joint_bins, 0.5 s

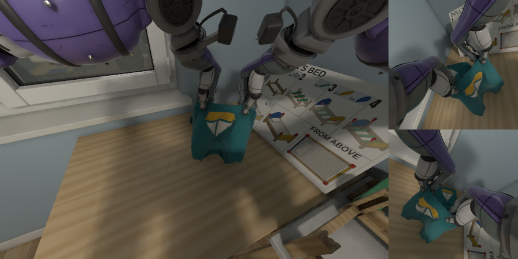R joints 151 66 -89 129 84 -87 67, 456 -201 1004, -6 4 -100, 100 -4 -7, 2, tips 18 33 125, 22 50 126, 6 50 126, -12 47 121. L joints 142 15 -85 97 86 -72 45, 494 -110 1004, -6 2 -100, -74 67 6, 2, tips 13 -34 125, 22 -51 126, 4 -52 126, -13 -47 121. Torso joints 300. Base. Head -12 42. Camera 201 -17 1187, 72 -15 -67, -20 -98 0

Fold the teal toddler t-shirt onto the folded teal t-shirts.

119 146 132 100 152 147 39 0 129 128 127 128 128 128 128 128 128 128 128 128 141 104 119 119 124 112 191 0 128 128 128 128 128 128 128 128 128 128 128 128 128 128 128 128 128 128
